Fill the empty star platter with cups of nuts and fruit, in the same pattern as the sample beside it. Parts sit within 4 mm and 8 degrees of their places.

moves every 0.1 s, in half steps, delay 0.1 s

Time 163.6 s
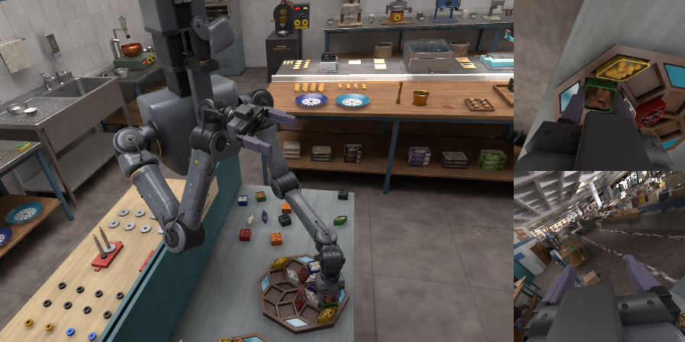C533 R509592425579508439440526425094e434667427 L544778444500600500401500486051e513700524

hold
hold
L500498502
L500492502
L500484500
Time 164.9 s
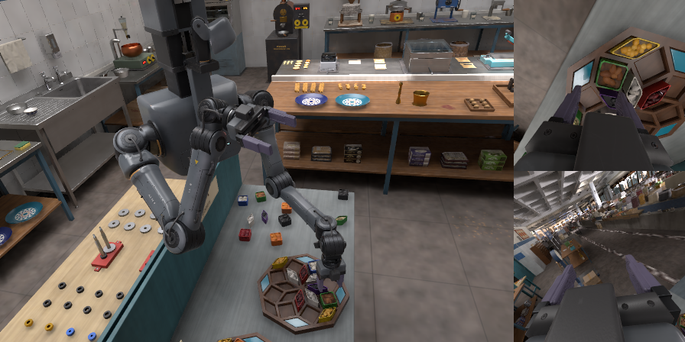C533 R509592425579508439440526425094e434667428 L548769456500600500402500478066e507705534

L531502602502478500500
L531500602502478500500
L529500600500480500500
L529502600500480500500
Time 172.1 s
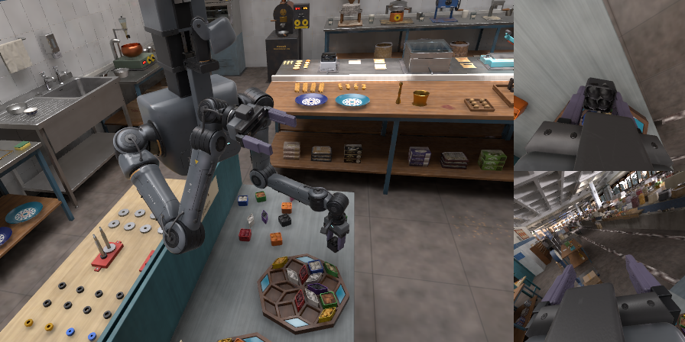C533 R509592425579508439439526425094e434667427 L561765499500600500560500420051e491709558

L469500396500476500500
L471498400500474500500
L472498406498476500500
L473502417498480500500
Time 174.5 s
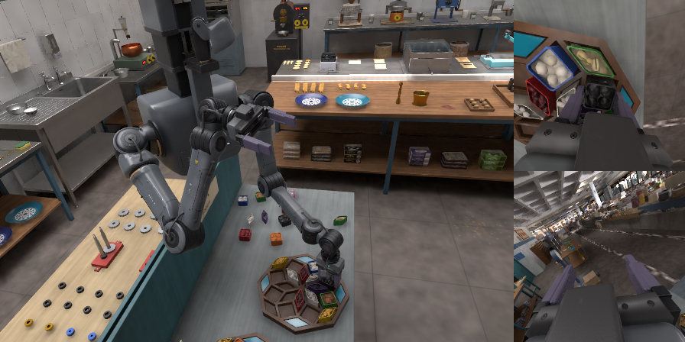C533 R509592425579508439440526425094e434667427 L549777465500600500580500441056e499707538

L500492500
L500482500
L502474500
L502470502500500500490
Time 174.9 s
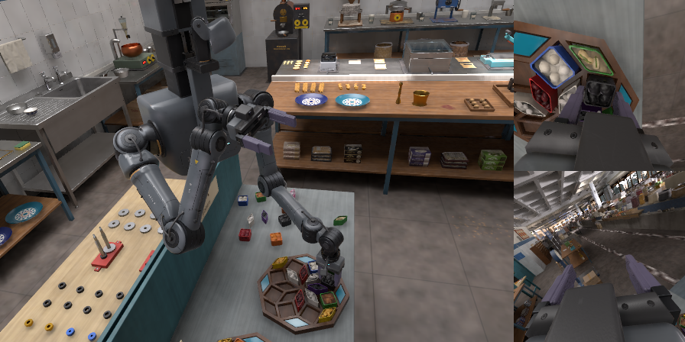C533 R509592425579508439440526425094e434667427 L549774465500600500580500441056e499707539

L503474512
L507484527500504500500
L517494552502510500500
L526500573500514500500
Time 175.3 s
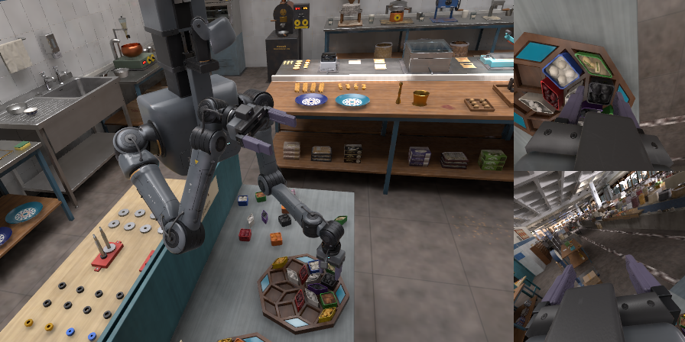C533 R509592425579508439440526425094e434667428 L550769469500600500579499439056e499708542

L531502590500516502500
L530502598500518500500
L532500598500518500500
L534500598502518500500
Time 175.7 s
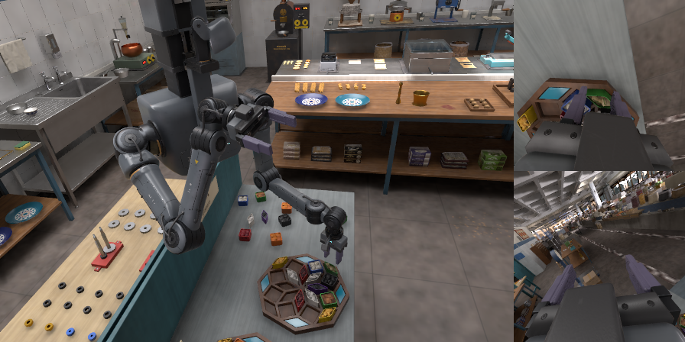C533 R509592425579508439440526425094e434667428 L557770490500600499570499429046e495709553

L534500596502518500500
L534500598500518500500
L532502598500518500500
L532502598500518498500
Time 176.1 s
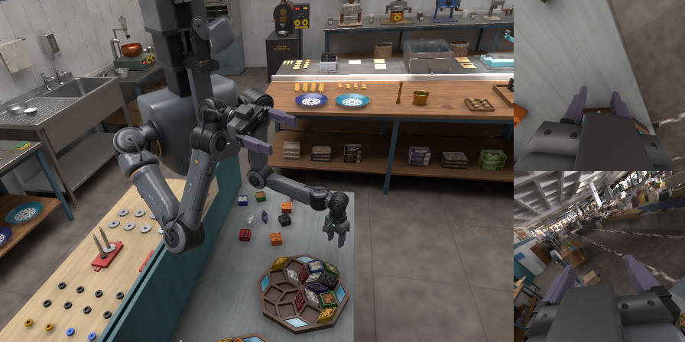C533 R509592425579508439440526425094e434667428 L565770512499600499560500420046e488709558

L534500596500516498500
L534500598502516500500
L534500596502518500500
L534500596500518500500
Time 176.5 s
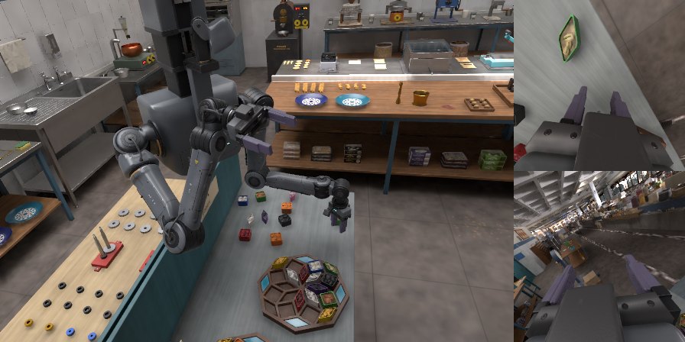C533 R509592425579508439440526425094e434667428 L572770533500600500549500413046e485709558

L530502592500516500500
L526506579502514500500
L518510556502510500500
L511512531500506500500
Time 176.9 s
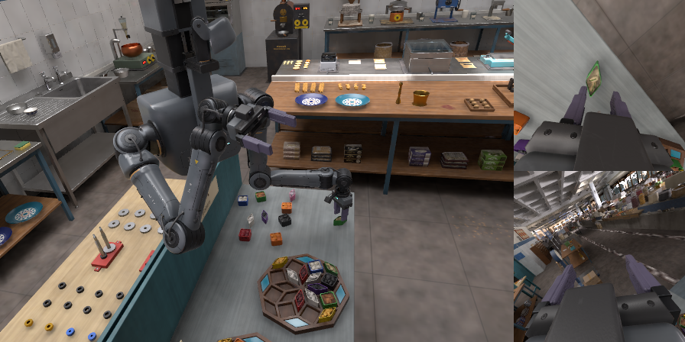C533 R509592425579508439440526425094e434667428 L578770551500600500539500408046e488709556

L505510513
L502508504
hold
hold
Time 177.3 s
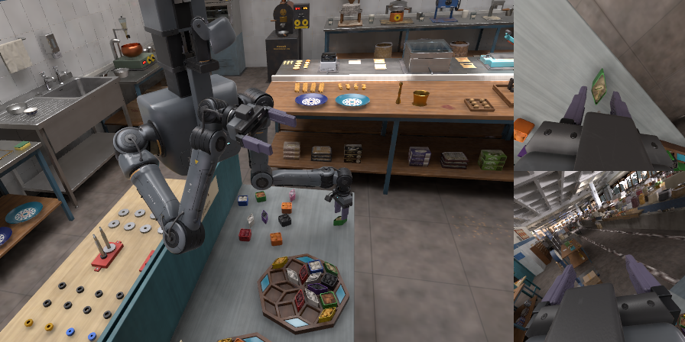C533 R509592425579508439440526425094e434667427 L579773555499600499536500407046e490709556

hold
L500512500500502498500
L500526500
L498532500500502500500
L500530500
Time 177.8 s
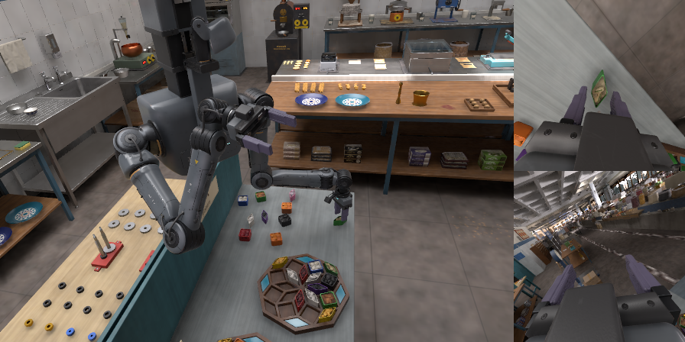C533 R509592425579508439440526425094e434667427 L579776555500600500535500406046e489709557

L500522500
L500512500
hold
hold
